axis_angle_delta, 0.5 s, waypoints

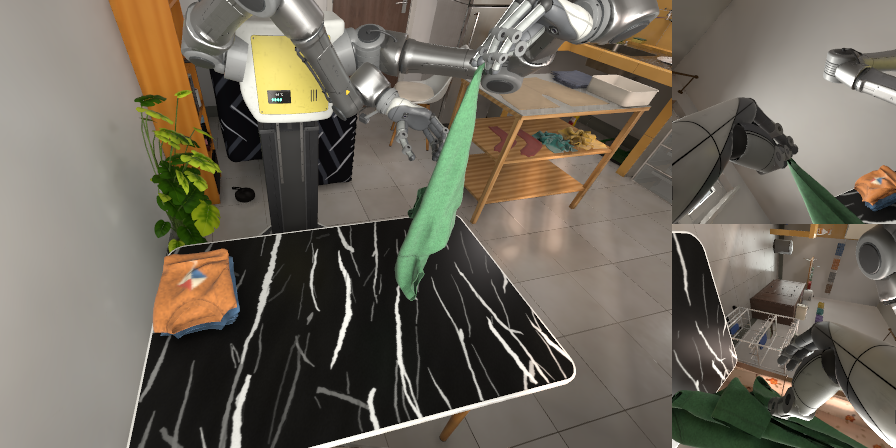R 480 272 1075, 86 -1 -50, 1 100 0, 50, tips 13 18 134, 25 84 136, 7 84 136, -12 84 131. L 619 253 1322, 6 -70 -71, -7 71 -70, 0, tips 20 -55 130, 28 -57 137, 6 -45 132, -11 -51 132. Base. Camera 1094 -112 1461, -71 20 -67, 23 97 4

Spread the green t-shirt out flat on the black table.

right position: 0.1 0.0 0.0; rotation: 0.79 0.02 0.61 0.4; gripper: 5.0; thumb: 0.0 0.0 0.0; index: 0.0 0.0 0.0; ring: 0.0 0.0 0.0
left position: 0.0 -0.1 0.0; gripper: 0.0; thumb: 0.4 -3.1 -2.0; index: -1.1 3.0 -1.6; middle: -0.1 0.7 -0.4; ring: 0.0 0.0 0.0
base: 0.0 0.0 0.0
